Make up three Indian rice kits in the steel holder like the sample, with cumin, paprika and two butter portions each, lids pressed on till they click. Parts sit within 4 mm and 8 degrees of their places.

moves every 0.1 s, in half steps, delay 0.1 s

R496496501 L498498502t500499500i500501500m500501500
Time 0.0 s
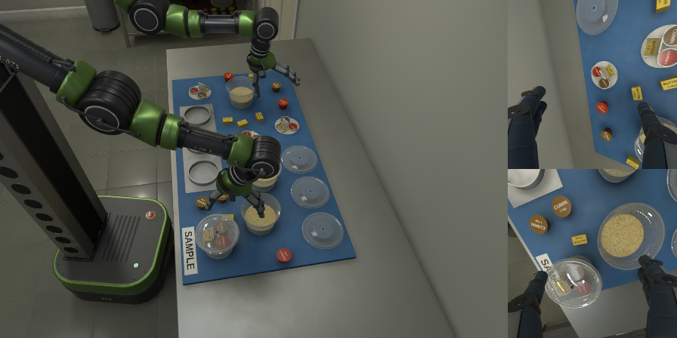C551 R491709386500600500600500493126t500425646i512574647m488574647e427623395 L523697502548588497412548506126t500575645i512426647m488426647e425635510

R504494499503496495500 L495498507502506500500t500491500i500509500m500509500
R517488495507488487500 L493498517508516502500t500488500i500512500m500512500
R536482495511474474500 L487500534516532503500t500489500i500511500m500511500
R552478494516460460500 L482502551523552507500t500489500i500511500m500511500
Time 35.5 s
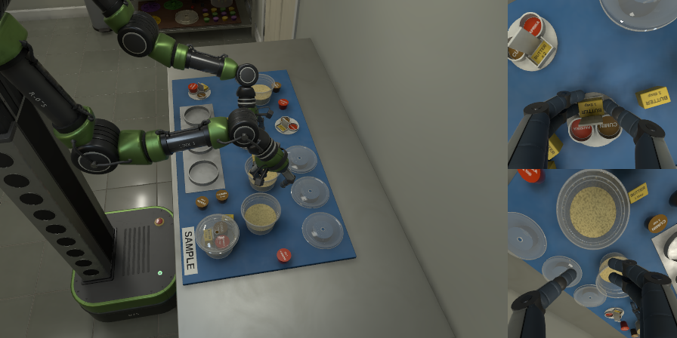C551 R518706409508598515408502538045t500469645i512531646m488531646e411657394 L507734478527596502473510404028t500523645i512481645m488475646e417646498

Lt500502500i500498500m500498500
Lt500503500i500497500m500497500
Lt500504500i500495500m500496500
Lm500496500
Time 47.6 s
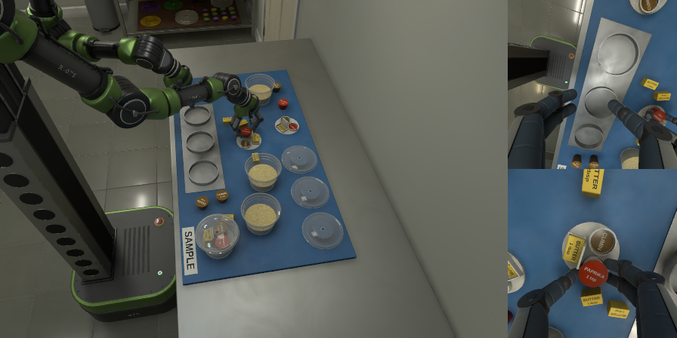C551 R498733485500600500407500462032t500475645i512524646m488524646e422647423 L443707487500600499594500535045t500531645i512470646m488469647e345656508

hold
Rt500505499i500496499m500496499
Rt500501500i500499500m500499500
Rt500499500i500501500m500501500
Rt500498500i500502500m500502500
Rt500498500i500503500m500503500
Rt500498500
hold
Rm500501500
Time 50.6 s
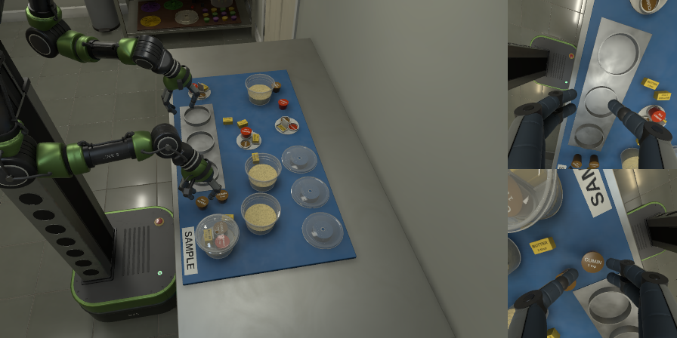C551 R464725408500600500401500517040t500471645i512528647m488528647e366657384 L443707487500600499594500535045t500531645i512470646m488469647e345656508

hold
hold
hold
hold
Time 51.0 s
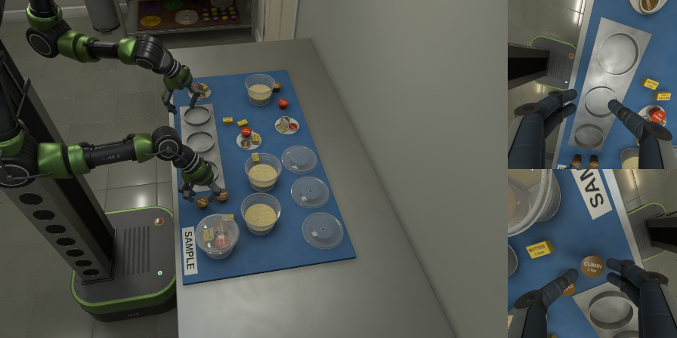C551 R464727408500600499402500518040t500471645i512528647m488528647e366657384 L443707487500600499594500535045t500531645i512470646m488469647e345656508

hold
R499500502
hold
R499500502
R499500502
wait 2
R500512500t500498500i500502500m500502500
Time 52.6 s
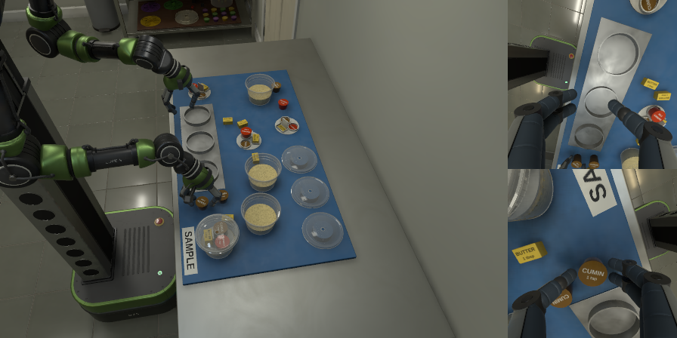C551 R464733408500600500402500518045t500469645i512531647m488531647e367657384 L443707487500600499594500535045t500531645i512470646m488469647e345656508

hold
Rt500505500i500495500m500495500
hold
Ri500495500m500495500
Rt500504500i500495500m500495500
Rt500504500i500495500m500495500
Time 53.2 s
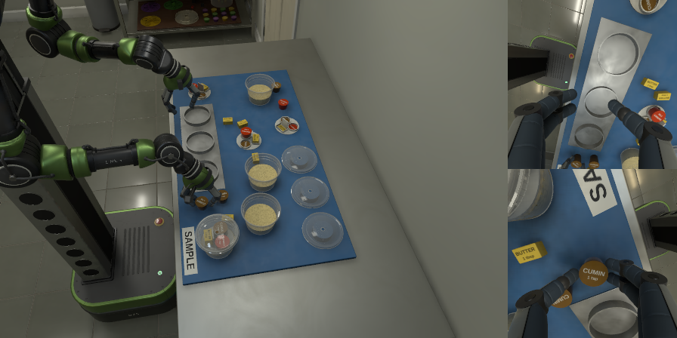C551 R465733408501600500402501518036t500473645i512527647m488526646e368657384 L443707487500600499594500535045t500531645i512470646m488469647e345656508

Rt500501500i500499500m500499500
Rt500504499i500498499m500498499
Rt500507498i500495499m500496499
Rt500509497i500494498m500494498
hold
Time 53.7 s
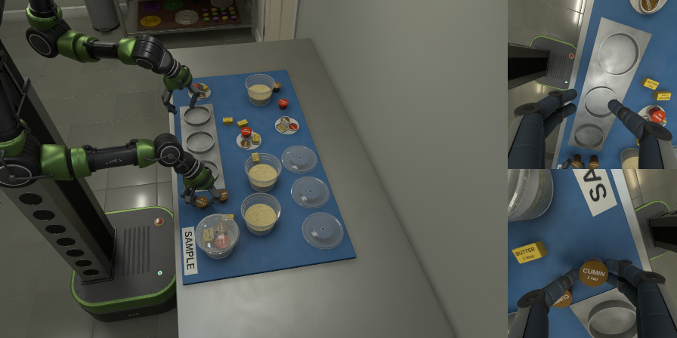C551 R465733408501600500402501518033t500475645i512525647m488525647e368657384 L443707487500600499594500535045t500531645i512470646m488469647e345656508

Ri500493498m500493498
Ri500492498
R499488502
R502470505
R512448526502502501500
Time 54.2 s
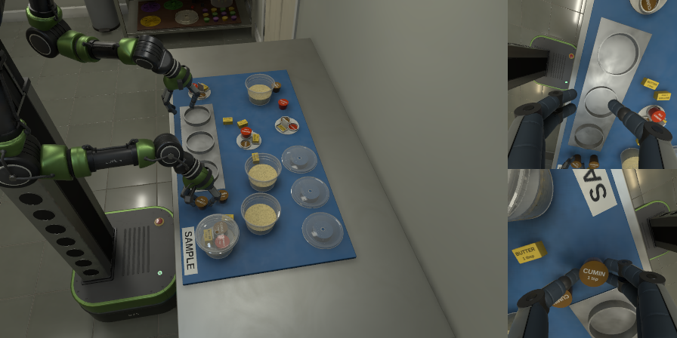C551 R465733408501600500402501518032t500475645i512525646m488525646e367657384 L443707487500600499594500535045t500531645i512470646m488469647e345656508

R528428558502504501500
R547422593500506500500
R559430619500508500500
R566446635500510500500
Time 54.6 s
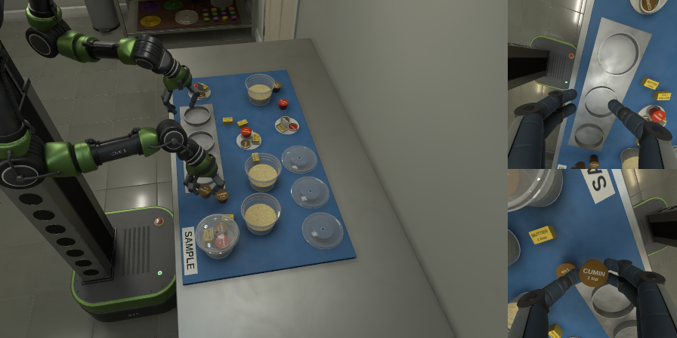C551 R468723415501600500402500519032t500475645i512525646m488525646e372658384 L443706487500600500594500535045t500531645i512470646m488469647e345656508

R570460646502512501500
R573472650502512501500
R572480651502512501500
R571490649500510500500
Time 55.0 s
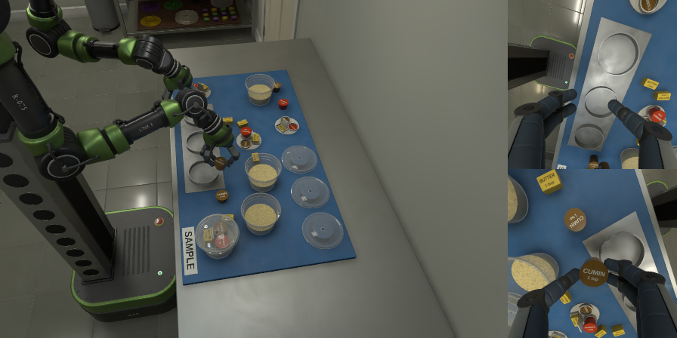C551 R480716438500600500403500525032t500475645i512525646m488525646e391659393 L443707487500600500594500535045t500531645i512470646m488469647e345656508

R571498649500510500500
R567508638500510500500
R559522623502510501500
R543528591
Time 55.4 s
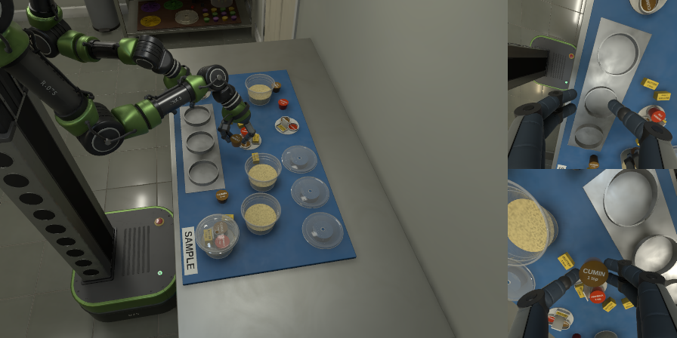C551 R491716462500600500405500531032t500475645i512525646m488525646e410655410 L443707487500600500594500535045t500531645i512470646m488469647e345656508

R523532553
R509526522501502498500
R502518505
hold
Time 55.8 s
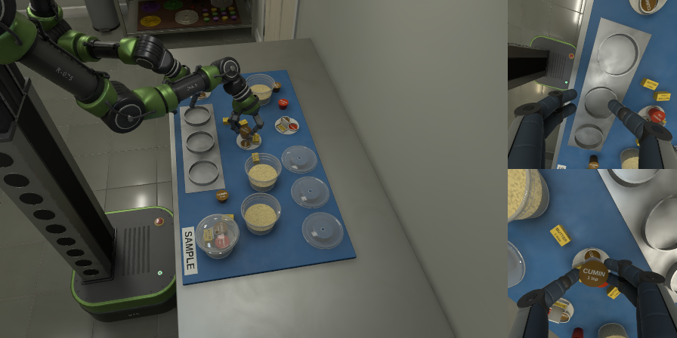C551 R497721474499600500406499534032t500475645i512525646m488525646e419649421 L443707487500600499594500535045t500531645i512470646m488469647e345656508

R498504499
R498502499
hold
hold
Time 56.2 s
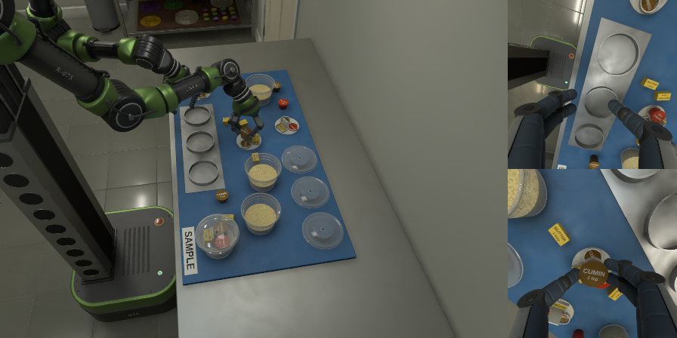C551 R497722474500600500406500534032t500475645i512525646m488525646e419649421 L443707487500600499594500535045t500531645i512470646m488469647e345656508

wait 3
R497498496
hold
R497498496
hold
hold
R499512497
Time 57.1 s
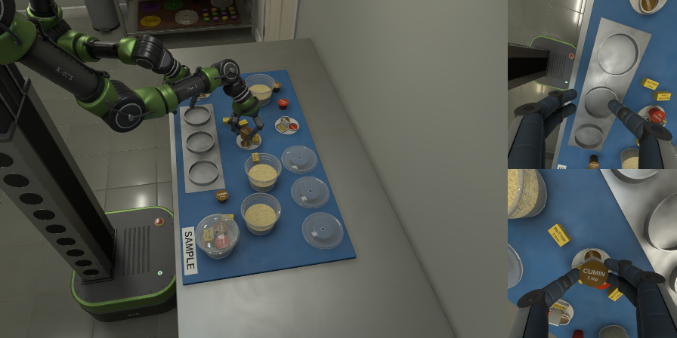C551 R497722474500600500406500534032t500475645i512525646m488525646e419649421 L443707487500600499594500535045t500531645i512470646m488469647e345656508

R499526497
R499538497
R498542499
R498538499
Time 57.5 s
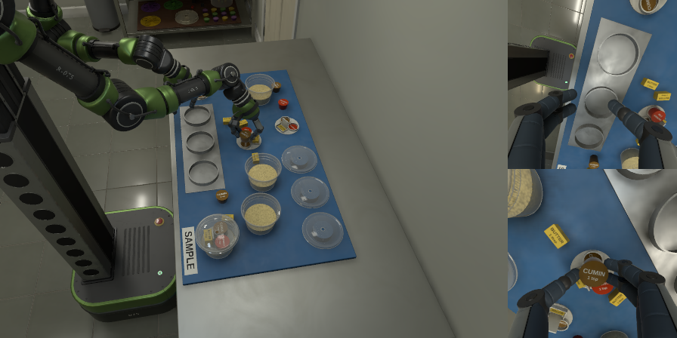C551 R497727473500600500406500534032t500475645i512525646m488525646e420648421 L443707487500600499594500535045t500531645i512470646m488469647e345656508

R498532499
R498524499500500500500
R496516498
hold
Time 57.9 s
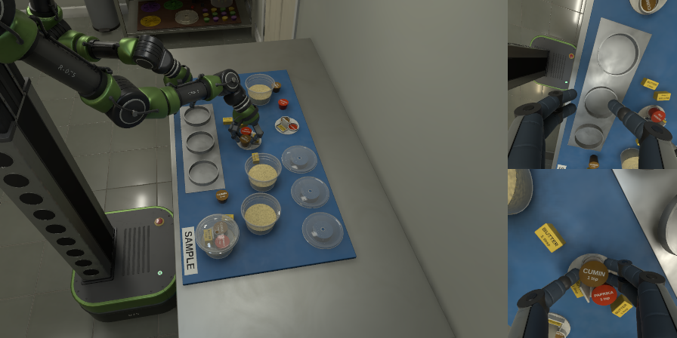C551 R497732474500600500406500534032t500475645i512525646m488525646e421647423 L443707487500600499594500535045t500531645i512470646m488469647e345656508

hold
R499500497
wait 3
Rt500504499i500496499m500496499
R498498499t500499500i500499500m500499500
Rt500498500i500502500m500502500
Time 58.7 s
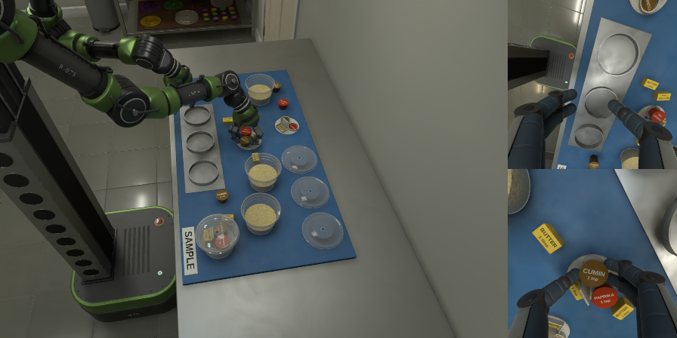C551 R497733474500600500406500534033t500474645i512525646m488525646e422647423 L443707487500600499594500535045t500531645i512470646m488469647e345656508

Rt500498500i500503500m500503500
hold
hold
R498486499t500499500i500501500m500501500
R499466497t500498500m500501500
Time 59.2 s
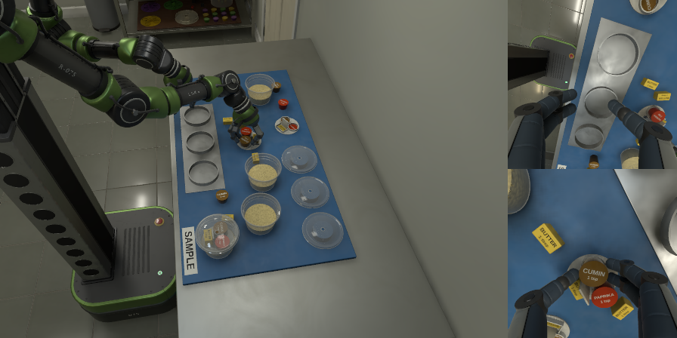C551 R497733474500600500406500534038t500473645i512528646m488527646e422647423 L443707487500600499594500535045t500531645i512470646m488469647e345656508

R500440500499498502500i500501500
R504418502500494504500
R511414510502482514500
R524426520505464527500
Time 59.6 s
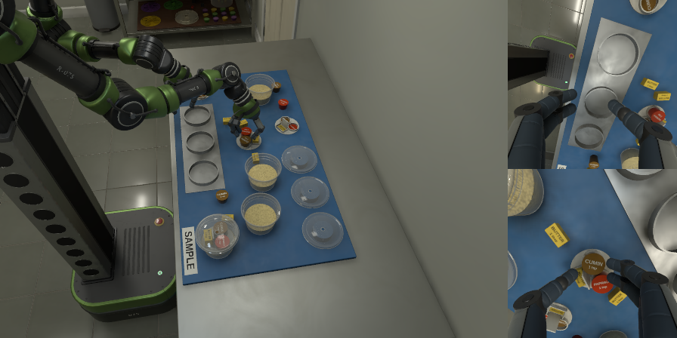C551 R498723474499600500405499532040t500471645i512528646m488528646e420648422 L443707487500600499594500535045t500531645i512470646m488469647e345656508

R532458526506454534500
R535496525506454534500
R526522519505466527500
R515532511506480516500
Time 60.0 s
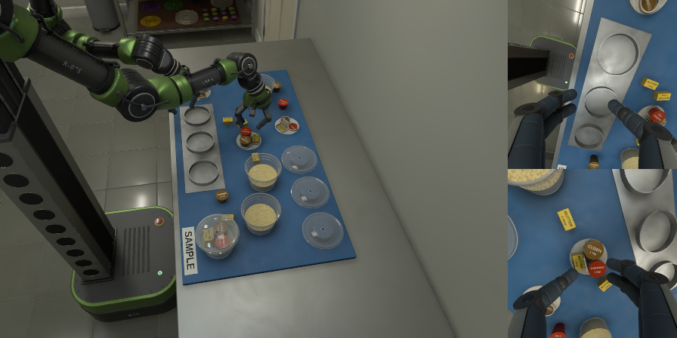C551 R502718478481598500402481510040t500471645i512528646m488528646e428643425 L443707487500600499594500535045t500531645i512470646m488469647e345656508

R505528504503490508500
R498518499
R496510498
hold
